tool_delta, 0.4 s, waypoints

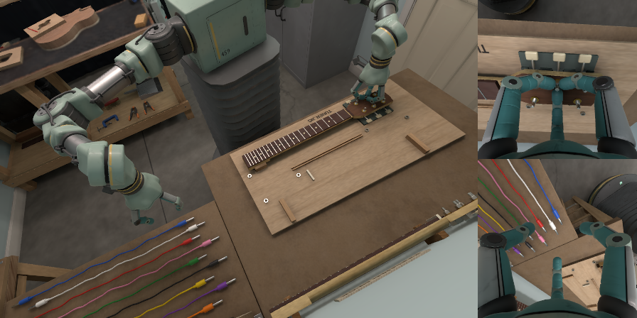R -315 574 222, 0 100 0, 58 0 82, 80, tips 0 -48 147, 42 24 147, -42 24 147. L 378 690 651, 1 100 -4, 54 3 84, 8, tips 0 12 133, 11 -6 133, -11 -6 133. Base. Camera 739, -14 84 52, 99 16 0

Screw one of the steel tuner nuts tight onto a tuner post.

R500499500498500500499t500499500i500500500m500500500 L500500502495498521492t500497497i495503496m505503496 B500500500
